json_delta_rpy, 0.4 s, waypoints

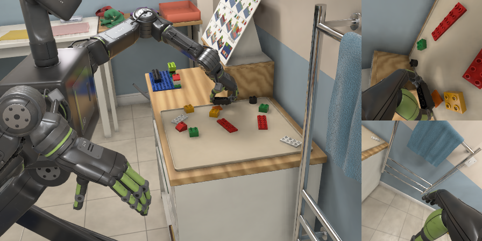R 242 -441 242, 0 0 -100, 100 0 0, 96, tips 15 -12 123, 21 106 124, 4 106 125, -13 107 122, -28 104 102. L 511 385 40, -27 41 -87, -95 -26 17, 58, tips 15 -11 124, 24 -84 126, 6 -84 125, -10 -41 57, -21 -40 52. Base. Camera 391 -976 679, -3 88 -47, 100 0 -6

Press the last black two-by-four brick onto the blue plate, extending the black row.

{"right": {"position": {"x": -0.7, "y": 0.3, "z": 0.3}, "rotation": {"roll": 0.0, "pitch": -0.1, "yaw": 0.0}}, "left": {"position": {"x": -50.0, "y": 23.5, "z": 24.7}, "rotation": {"roll": -19.1, "pitch": -8.2, "yaw": 2.0}, "grip": 0.45, "thumb": {"thumb_x": 1.3, "thumb_y": -24.0, "thumb_z": -3.1}, "index": {"index_x": -1.0, "index_y": 12.5, "index_z": -1.1}, "middle": {"middle_x": -0.3, "middle_y": 12.5, "middle_z": -2.0}, "ring": {"ring_x": -0.7, "ring_y": -2.5, "ring_z": -2.2}, "little": {"little_x": -0.4, "little_y": -1.7, "little_z": -1.3}}}
